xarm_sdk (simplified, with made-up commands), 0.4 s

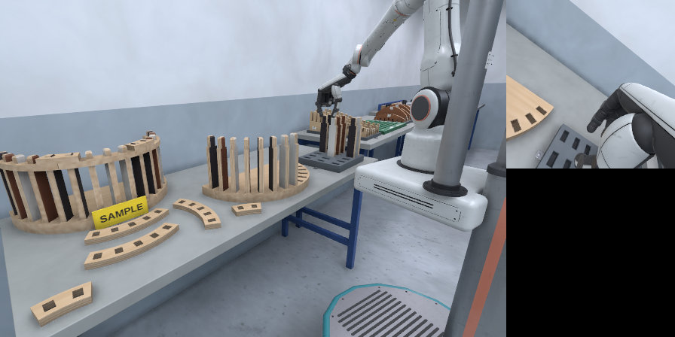R 616 -122 247, 2 2 -100, 96 26 2, 25, tips 21 34 177, 22 99 178, 9 62 105, -14 57 94, -30 56 85. Base. Camera -341 849 402, 83 -47 -31, -50 -87 -2
arm.set_servo_cartesian([616.1, -121.6, 246.8, 178.9, -0.7, 105.2])
arm.set_gripper_position(154)
arm.move_thumb(21.5, 34.5, 176.5)
arm.move_index(21.6, 98.9, 178.0)
arm.move_middle(9.2, 61.9, 105.2)
arm.move_ring(-13.9, 57.4, 93.9)
arm.move_little(-30.1, 55.8, 84.5)
base.move(0.0, 0.0, 0.0)

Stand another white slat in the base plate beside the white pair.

arm.set_servo_cartesian([655.7, -203.8, 245.8, 179.3, -0.3, 104.8])
arm.move_thumb(21.6, 34.3, 176.5)
arm.move_index(21.8, 98.6, 177.8)
arm.move_middle(9.1, 61.3, 105.2)
arm.move_little(-30.6, 55.9, 84.2)
base.move(0.0, 0.3, 0.0)
